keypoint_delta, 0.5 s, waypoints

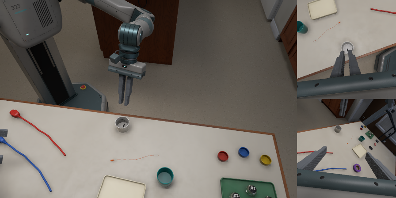R -445 599 300, 85 48 22, 43 -38 -82, 128. L -94 670 526, -14 91 -38, -93 1 36, 13. Camera 812, 0 78 63, 100 0 0

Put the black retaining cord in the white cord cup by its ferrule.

R500500500500500499500500499 L521484551490489482490489482
